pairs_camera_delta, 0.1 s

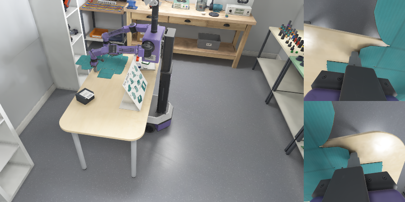R -543 -590 2587, -5 75 66, 14 -65 75, 0. L -600 -322 2277, -5 75 66, 13 -65 75, 0. Base. Camera 1315, 6 -75 -66

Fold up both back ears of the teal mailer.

R: position x=+0 y=+1 z=-10 rotation rx=+0.0 ry=-0.1 rz=+0.1 grip=+1 | L: position x=+2 y=-10 z=+3 rotation rx=+0.1 ry=-0.1 rz=+0.1 | base forward=+0 left=+0 turn_left=+0.0
